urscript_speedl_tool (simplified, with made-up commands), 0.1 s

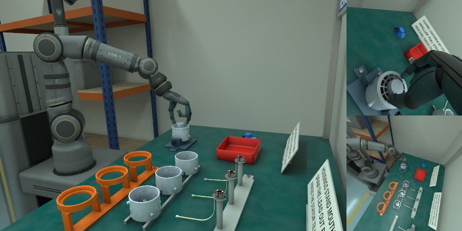R 14 225 826, -2 100 1, 97 2 -22, 21, tips 13 16 105, 13 63 105, 5 37 62. Base. Camera 313, -1 24 97, 100 6 0

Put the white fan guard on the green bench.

speedl(in_tool([-0.004, -0.006, 0.006, -0.02, 0.05, 1.97]), a=5)
rq_move(189)
set_thumb([0.000, 0.000, 0.000])
set_index([0.000, 0.000, 0.000])
set_middle([0.000, 0.000, 0.000])
set_base([0.000, 0.000, 0.00])
